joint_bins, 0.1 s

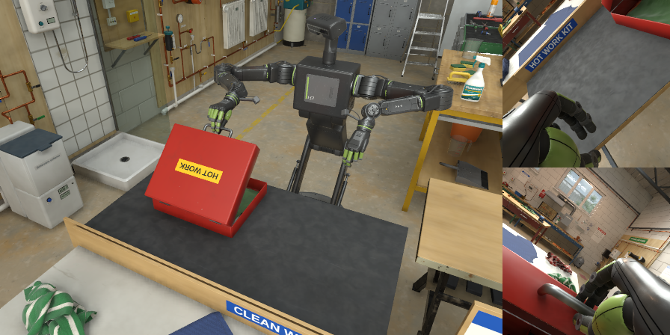R joints 94 56 -88 103 26 -52 73, 651 -253 315, 62 0 -79, 79 -2 62, 9, tips 15 34 124, 23 59 125, 6 59 125, -10 40 66, -22 39 59. L joints 119 70 -120 131 63 -60 60, 429 245 183, 1 0 -100, -99 16 -1, 21, tips 15 -29 124, 24 -65 125, 6 -64 125, -10 -40 66, -22 -39 60. Torso joints 409. Base. Camera 1739 438 996, -74 -37 -56, -45 89 1

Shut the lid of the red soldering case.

123 132 128 136 117 126 135 21 128 128 128 128 128 128 128 128 128 128 128 128 128 128 128 128 128 128 128 128 128 128 55 128 128 128 128 128 128 128 128 128 128 128 128 128 128 128 128 128 128 128
